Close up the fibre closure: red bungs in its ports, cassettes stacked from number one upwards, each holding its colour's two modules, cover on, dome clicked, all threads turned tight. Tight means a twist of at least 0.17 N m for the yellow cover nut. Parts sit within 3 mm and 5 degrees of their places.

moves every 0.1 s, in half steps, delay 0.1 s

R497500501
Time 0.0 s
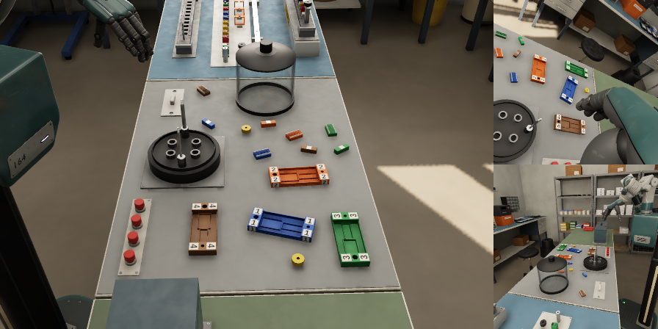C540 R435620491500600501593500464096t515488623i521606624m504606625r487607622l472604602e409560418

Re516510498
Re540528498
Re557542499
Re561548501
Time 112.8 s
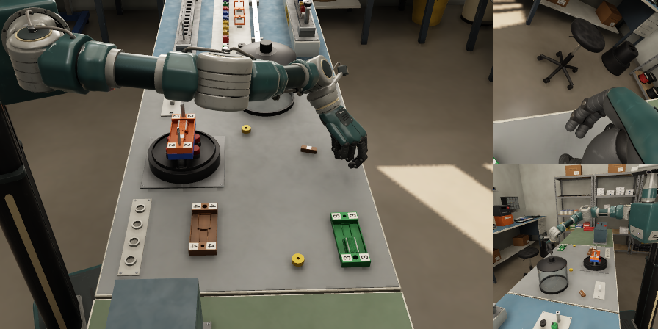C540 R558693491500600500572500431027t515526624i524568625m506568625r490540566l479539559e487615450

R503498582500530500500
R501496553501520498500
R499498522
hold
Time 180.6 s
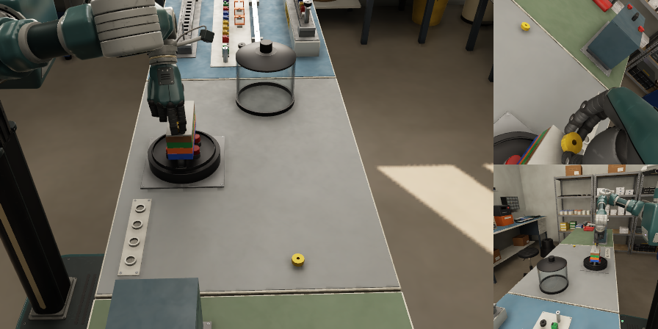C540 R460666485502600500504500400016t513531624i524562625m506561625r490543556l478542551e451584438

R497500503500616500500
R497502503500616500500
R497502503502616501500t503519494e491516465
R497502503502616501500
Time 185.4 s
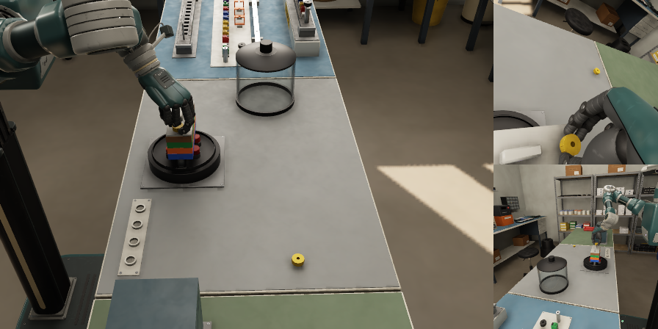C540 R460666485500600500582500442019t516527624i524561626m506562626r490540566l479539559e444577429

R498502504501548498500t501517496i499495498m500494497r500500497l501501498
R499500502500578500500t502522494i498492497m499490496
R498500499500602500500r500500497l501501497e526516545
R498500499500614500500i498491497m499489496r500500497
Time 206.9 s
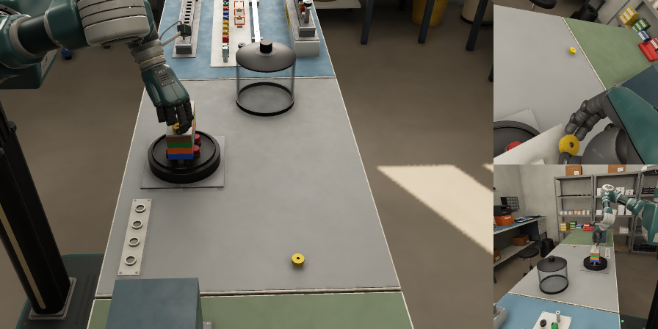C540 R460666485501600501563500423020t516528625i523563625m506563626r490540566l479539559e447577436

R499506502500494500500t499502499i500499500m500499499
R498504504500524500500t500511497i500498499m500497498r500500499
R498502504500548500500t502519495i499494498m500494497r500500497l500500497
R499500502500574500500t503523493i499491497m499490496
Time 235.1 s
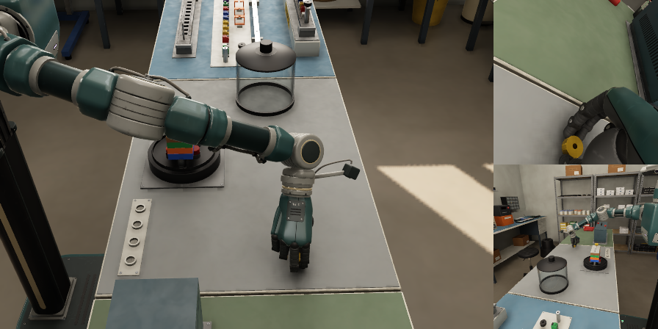C540 R524701418502600499484500401020t515526624i524558625m507563625r490541566l479539559e453617430

Rt500505500i499499500m500499500
Rt501510498i499498498m500497499r500500498l500500498
R497490503t501511498i499498498r500500497l501500497
R497476503i499495498m499497499
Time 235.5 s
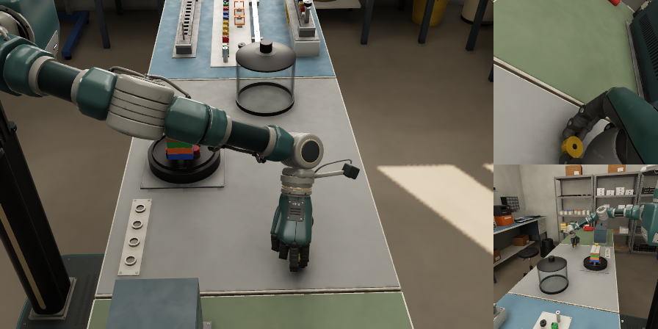C540 R524701418502600499484500401017t515527624i524557626m507562625r490541565l478539559e453617430

R491448511500494500500t501510497i499494498m499495498r500500497l501501497
R479418528500484500500t501511497i498492498r500500497e478450457
R465400550500470500500l500500498e464438442
R450396572500456500500t501513497i498491497m500493498r500500497l500500498
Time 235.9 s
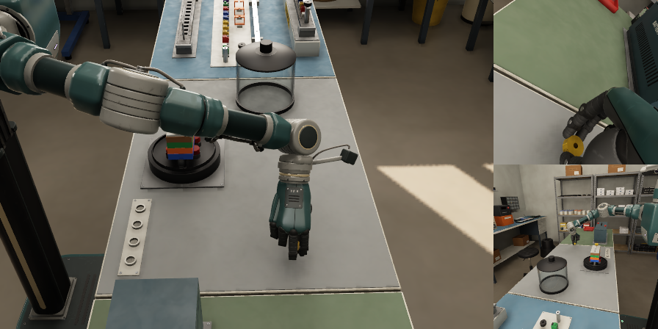C540 R522691420502600499489499401016t515529624i524557625m506562625r490540561l479540555e450609425

R441396588500448500500t502516495i498490496m500492497l500501498
R434394600499440502500t502518495i498489496m500491497r500501497l500501498
R429396606499436502500t502519494i498490496l500501498
R425416609499434502500r500501498
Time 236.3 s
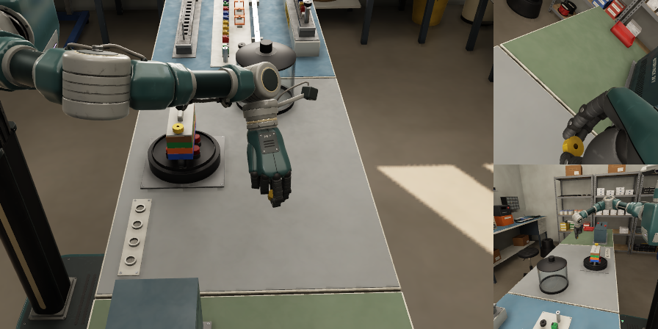C540 R511669437502600500525499403015t515529624i523556625m506561625r490541558l479541553e441594414

R425442609501432503500l500501499
R427472610500432504500e484474493
R427490610501432503500r500501499e494482504
R426500612499432502500
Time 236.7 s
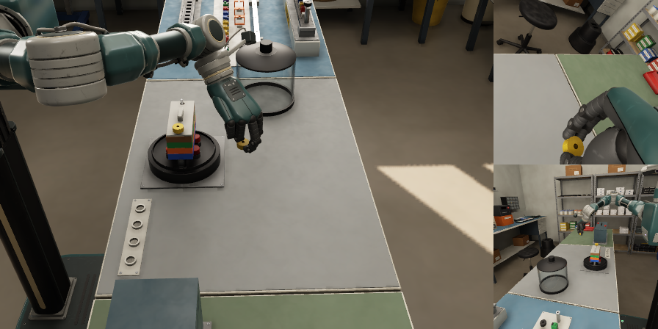C540 R496656459502600500568499426015t515529624i524555625m506561625r490542557l478542551e435586410

R426498612499434502500
R427500610501434503500
R427500610502434501500
R426500607502434501500e518488528
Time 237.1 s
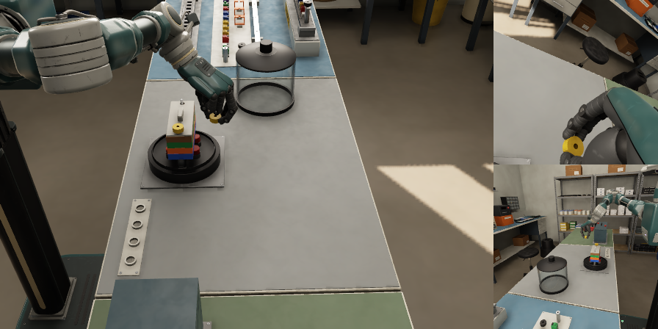C540 R481656482501600500594499467015t515529624i524555625m506561625r490542556l478542551e437583414

R426500607502434501500
R431506605502436501500
R439516593501444503500
R454524569500458500500
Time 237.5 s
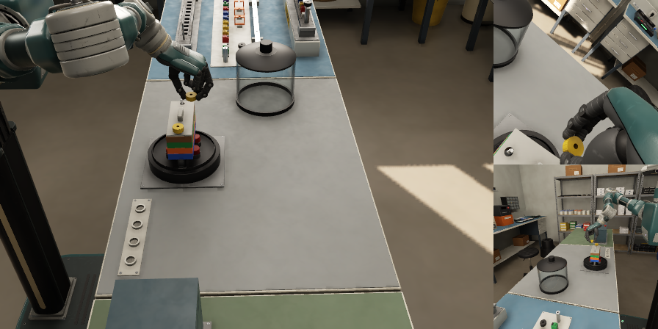C540 R465656504501600500599499514015t515529624i524555625m506561625r490542556l478542551e442581422

R470524543502474501500
R485516519502488501500i498491496r500501500
Rt502513497i499494498m500494498
R499500502
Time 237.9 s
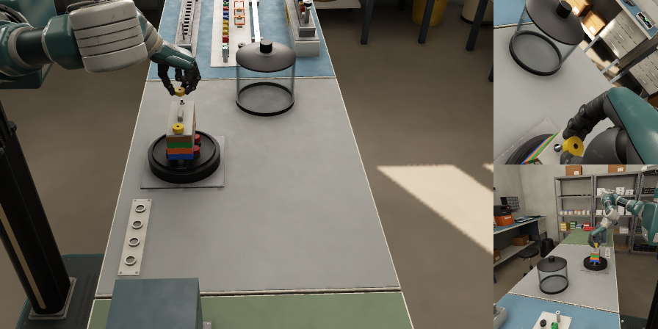C540 R459660514501600501594499535015t515529624i524556625m506561625r490543556l478542551e447584428

Rm500494497
R500500504i498493497
R501508507
R502514510
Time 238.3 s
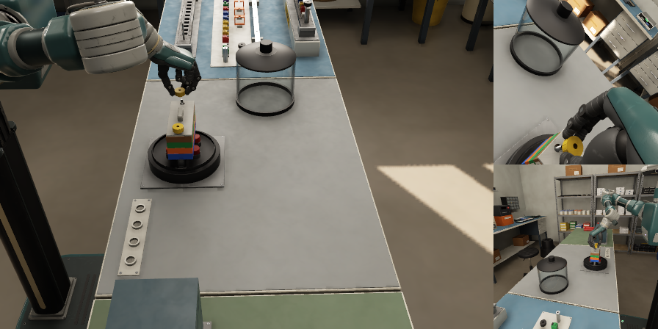C540 R459661514501600501594499535015t515528624i524556625m507561625r490543556l478542551e447584428

R501516507
R500514504
R497512501
R497512501e501502503
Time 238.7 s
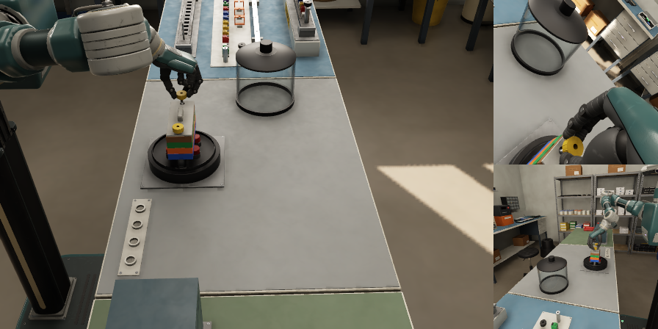C540 R460664515500600501594499535015t515528624i523556625m507561625r490543556l478542551e448586429

R497512501
R498510504
hold
Rt501514496
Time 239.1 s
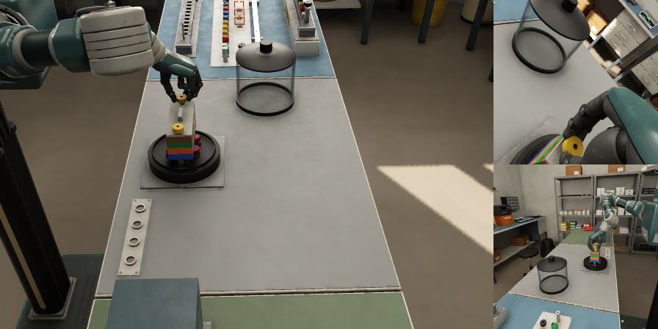C540 R459666515500600501594499535015t515528624i523556625m507561624r490543556l478542551e449587430

Rt501517495i499493498m499494498
Rt501514496i499494498m499495498
R499500502498506499500t501517495i499493498m499494498
R502500501498526499500t501519494i498492497m500493497
R502500501500554500500t501520494i498491497m500492497
R504500500500582500500
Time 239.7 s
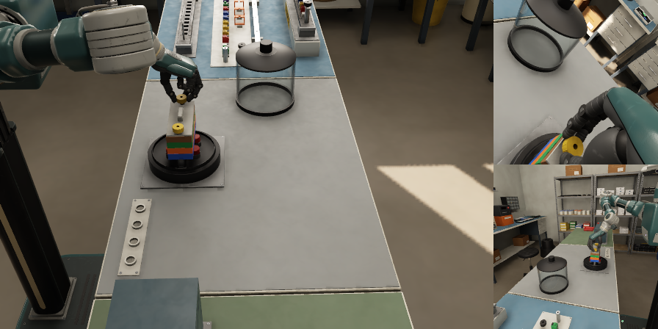C540 R460666515501600500596499528015t515528624i524555625m506561624r490543556l478542551e450587433

R504500500500602500500e534506592
R503500497500612500500
R502500496500614500500
R500500496498612499500e511494579
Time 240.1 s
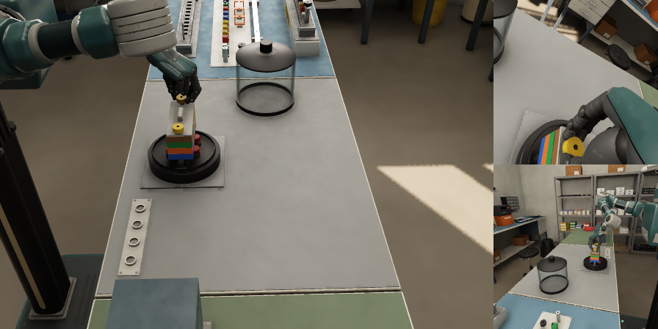C540 R460666515501600501592500462015t514528624i524554625m506560624r490543556l478542551e456589450

R500500496498612499500e498466578
R497500497498614499500
R497500497500614500500e505512524
R495500496502614501500t504520494i498493497
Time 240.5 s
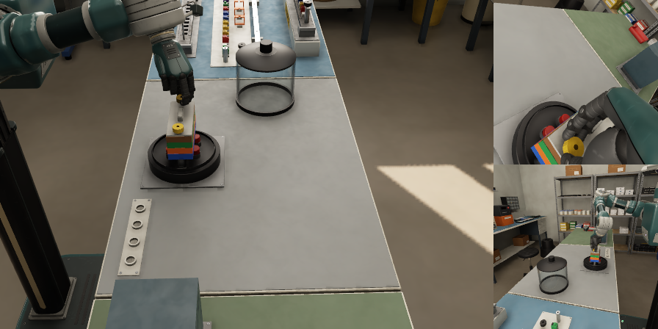C540 R460666514502600500526500403015t513528624i524555625m506561625r490543556l478542551e458588465

R495500496500612500500
R495500498500612500500
R494500499502612501500e502516470
R494500499502612501500
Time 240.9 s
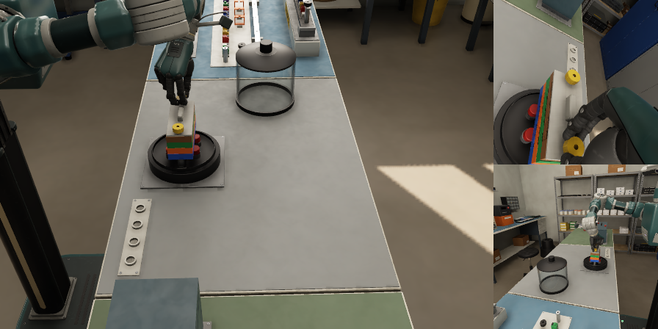C540 R460666513502600499456500410015t513528624i523555625m506561625r490543556l478542551e459592463

R493500501500612500500t503517495m500492497
R492500503501612498500t503515495i499493497m500493497
R494500504501612498500t503517495e488514420
R494500504503610499500i498492497m499492497
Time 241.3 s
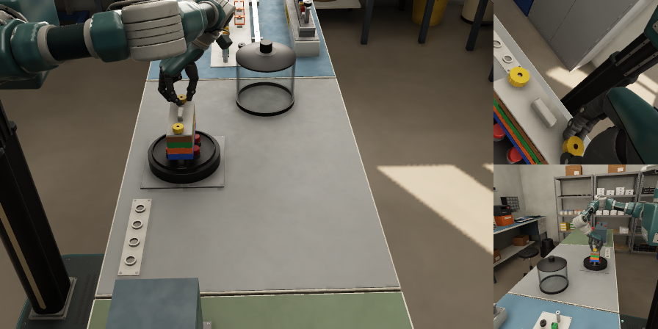C540 R459666513501600499404501471015t514529624i524556625m507561625r490543556l478542551e458594452

R496500505502610501500
R498500505500612500500t503515496i498493498m499493497
R497500507500612500500t503514496
R499500508501612498500t503516495i499492497
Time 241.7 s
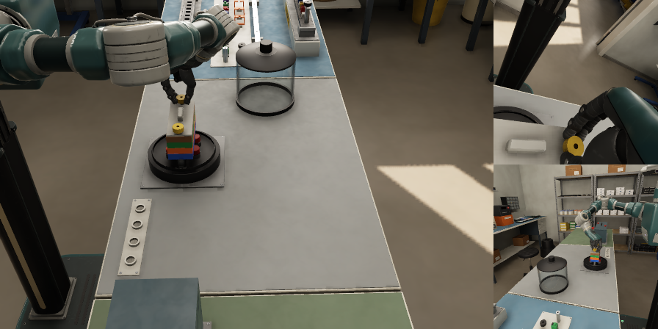C540 R458666513500600499413501549015t515529624i523556625m506561625r490543556l478542551e453594434

R499500506501604498500t502516495
R499500506501584498500t501514496i499493497m500494498
R500500504503558499500t501515495i498492497m500493497
R500500504501530498500t501513497i498494498m500494498
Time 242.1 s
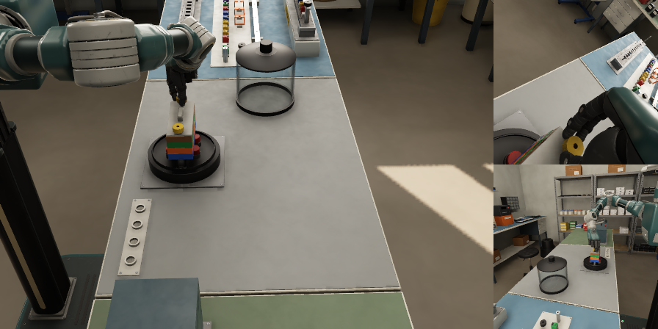C540 R458666514500600499468501595015t515529624i524556625m506561625r490543556l478542551e444586423

Rt501513496
Rt501515496i498493498
Rt501517495i498492497m500493497
R501498503t501512497i499494498m500495498
R504498502t500503499i500499499m500499499
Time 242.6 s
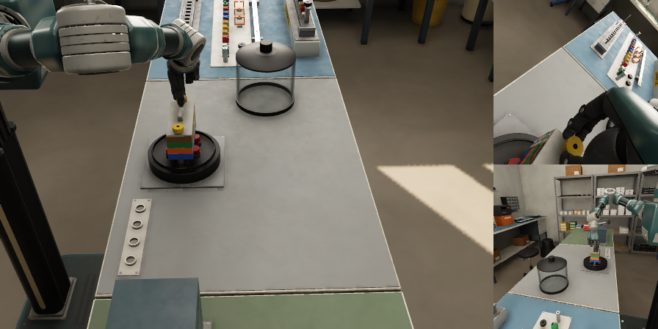C540 R458666515500600500481500598015t515528624i524556626m506561625r490543556l478542551e443582422

R504496500t500499500i500501500m500501500
R504494500500500500500t500498500i500501500m500501500
R503492499500492500500t500498500i499501500m500501500
R500488500500472500500t500497500i499501499m500502500
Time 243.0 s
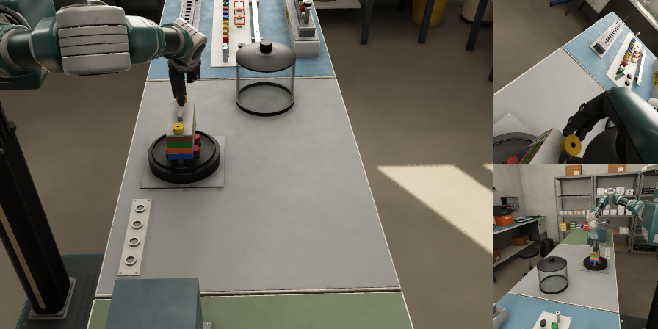C540 R459666514500600500481500598020t516527624i525559626m506563625r490543556l478542551e443583422

R500486500498446499500t500495500i499507499m500506500r500499502l500499501
R500488500498418499500t500497500i499511499m500506500r500500504l501497503
R497492501500396500500t499500500i499510499m500504500r500499504l500499504
R497496503499388502500t500501500i500504500l500499503e549534577
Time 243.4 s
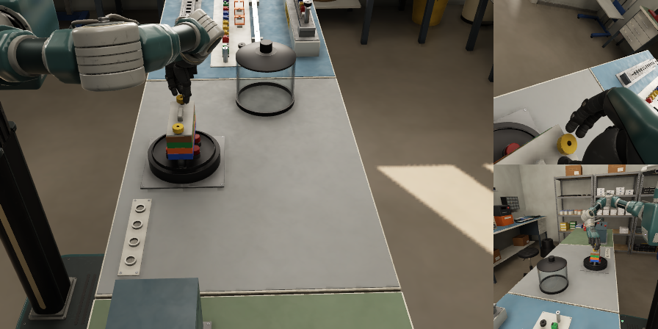C540 R459663514501600499440501580031t515523624i523569625m507569625r490543559l478540553e446590424

R497498503497386501500i501499500r500497504l500501504
R497500503498386499500r500498504
R497500503500386500500r500499505
R497500501498386499500r500500502l500500501e523502587
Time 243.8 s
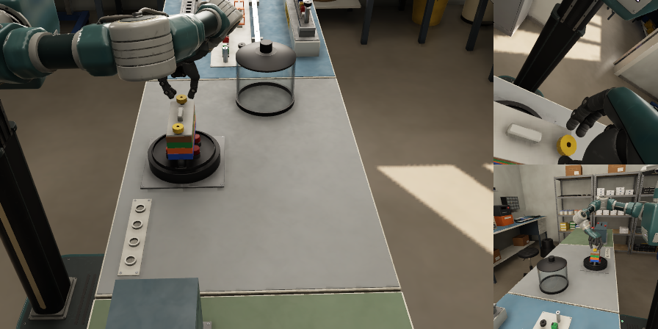C540 R459663514501600500401501510031t515524624i524570625m507569625r490540564l478540557e455595441

R499500502498386499500r500500502
R499500502496388498500l500499501
R499500502496388498500l501499502e504482565
R499498502498386499500e494454558
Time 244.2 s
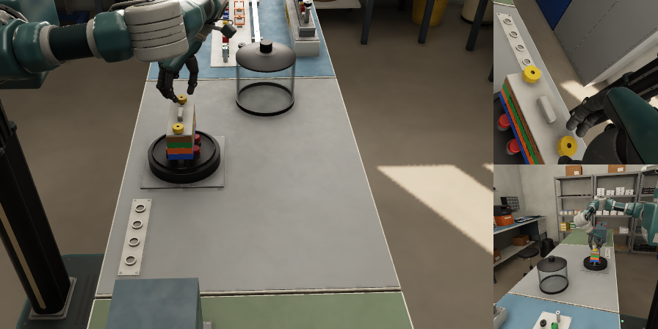C540 R459663514501600500425501434031t515524624i524569625m507569625r490540566l478540558e459595457

R498498504498386499500
R498500504498388499500e485446533
R498500504498388499500e483446519
R497498501498388499500
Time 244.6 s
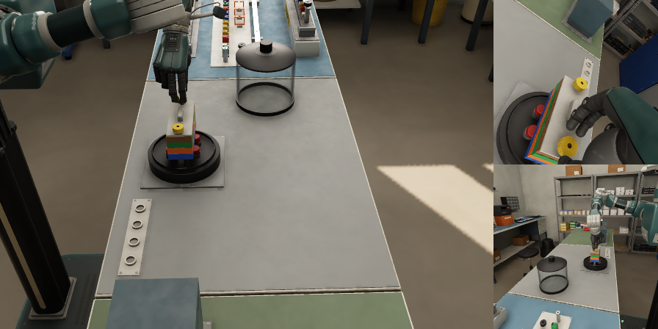C540 R460663514501600500497500400031t515524624i524569625m507569625r490540566l479539560e457586466

R497500501500388500500e488472477
R497500501500388500500
R497500501500388500500e492492439
R497500503500388500500
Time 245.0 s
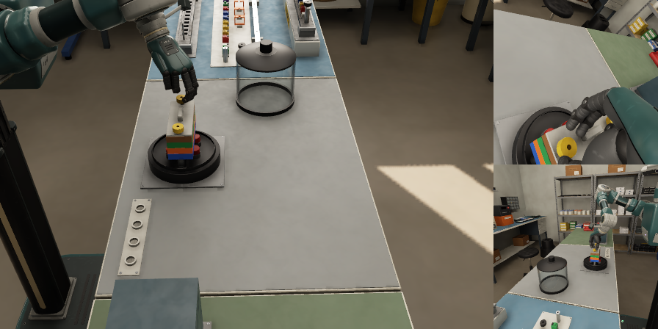C540 R460663514501600501572500430031t515524624i524569625m507569625r490540566l479539560e454578462

R498498504500388500500
R497498503498388499500
R497500503500388500500
R497502503500388500500e456508384
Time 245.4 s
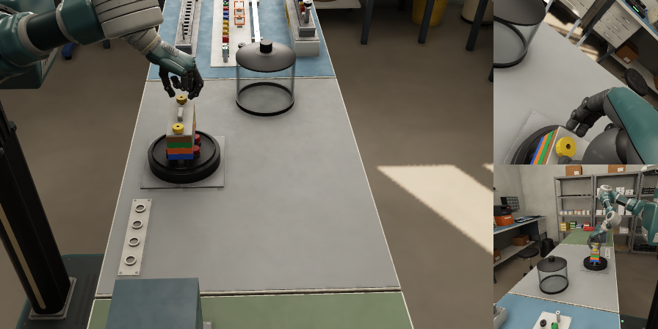C540 R459663515500600500600500505031t515524624i524569625m507569625r490540566l479539560e451578444

R497504501500390500500t500503500i500497500m500497500
R497508501500398500500t500504500i500496500m500495500e456498426
R499510502502406501500t500504500i500496500e464480458
R501508503502420501500t500504500i500496500m500495500e477476483
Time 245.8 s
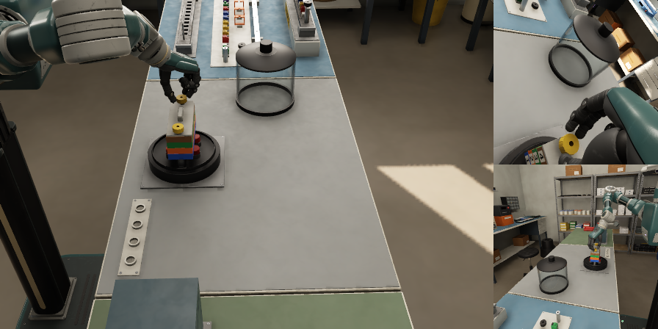C540 R459665514500600499568500573025t515527624i524566625m507566625r490540566l479539560e442578424

R501506503502434501500t500504500i500496500m500501500e487478499
R501506503502460501500i500496500m500501500
R501504503503488499500t499499500i500496500
R499502502500518500500i500496500e504530482
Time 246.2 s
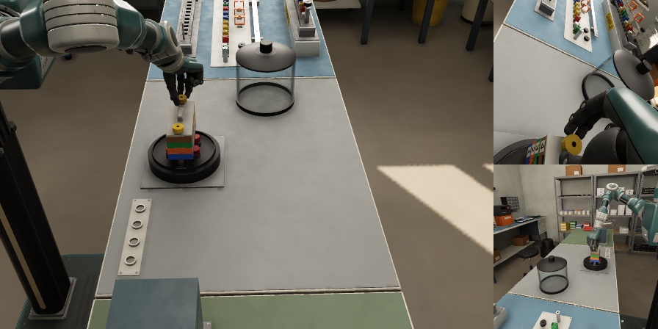C540 R459666515500600500534500594020t516529625i524562625m507566625r490540566l479539560e439574423

R499502502498542499500t499503499i499500500m500499500e510554474
R499504502498566499500t501512497i499497498m500495498r500501498l500500498e520578474
R501500503501586498500t502518495i498493497m499492497r500500497
R503498503501600498500t502519494i498490497m499491497l501500497
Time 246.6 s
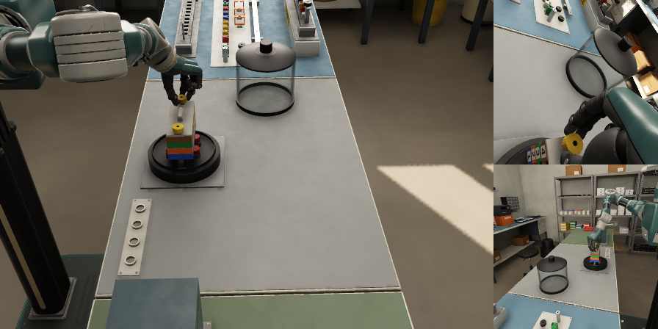C540 R459666514500600500565501576017t515531624i524561625m507564625r490540565l479539559e441584420

R503498503501610498500i498490497r500500497
R503498503500616500500m500492497r500500497l501500498e554506605
R502498501500618500500r500500497l500500498e546494622
R502498501498620499500r500500497l500500498e538492622
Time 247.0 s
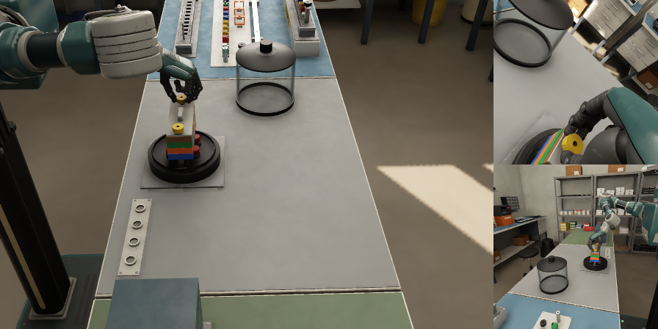C540 R459666515500600502600500507016t515531624i523560625m506563625r491540562l480539556e451590434

R503498499498620499500
R501498498497618501500t502519494i499492497r499500497l500501498e517502595
R499500497497618501500e505480588
R499498497497620501500e499476572
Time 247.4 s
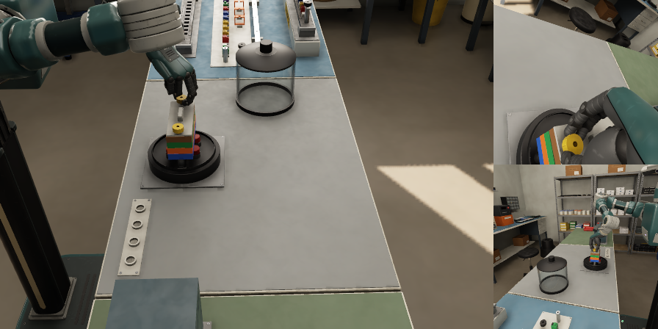C540 R460666515501600501571500430016t514531624i524559625m506563625r490540559l479540553e458590456

R499498497498620499500r500501498l500501498
R499498497500620500500e504516520
R496498498500618500500
R496498498502618501500r500502499l500501499
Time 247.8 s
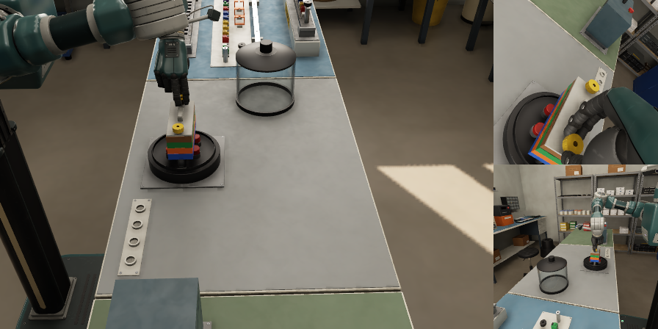C540 R460666514502600500493500400016t514531624i524559625m506564625r490541557l478541551e458589466

R496498498502618501500
R496500500502618501500e502516457
R496498500500618500500t503517495i498493498r500501500
R496498500500618500500t503515495i499494498m499493497
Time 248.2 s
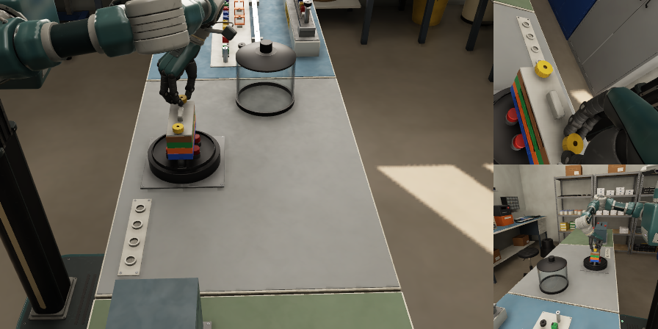C540 R460666514501600499420501440016t514531624i524560625m506564625r490542556l478542551e459594460

R497500503502618501500t502512496i499495498m500494497
R497500503502616501500
R497498503500616500500m500494498
R497498503501618498500
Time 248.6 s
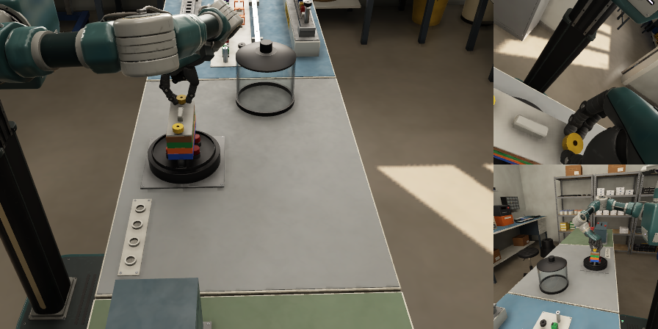C540 R459667514500600499402500522016t515531624i524560625m507564625r490543556l478542551e456595444

R498498504501618498500t502514496i498493498
R498498504501618498500t501512497i499494499
R500500504501618498500t502514496i499493498m499493497
R499498506503608499500t502516495i498492497m499492496
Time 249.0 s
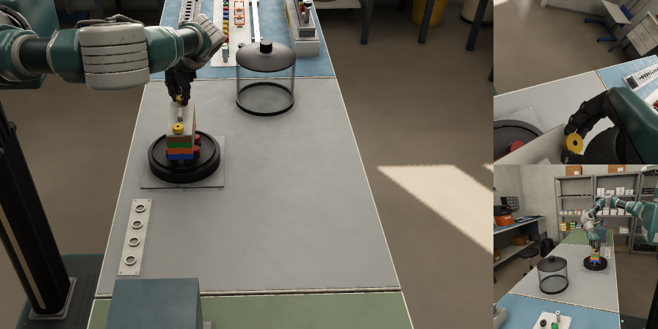C540 R459667514500600499453501588016t515531624i524561625m506564625r490543556l478542551e448591426

R499498506503586499500t502518494i498491496m500491496
R500498504503558499500i498491497e473408536
R502498505500530500500t501516495i499492498m500493497
Rt501513496i499494498m499494498
